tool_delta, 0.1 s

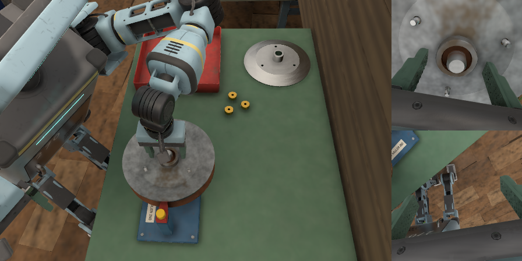R -329 527 143, 0 100 0, -49 0 -87, 110. L -117 722 405, 0 100 1, -100 0 6, 74. Base. Camera 882, -5 84 55, 100 6 0

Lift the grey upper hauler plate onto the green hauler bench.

R500500500 L499500516500501500500 B500500500
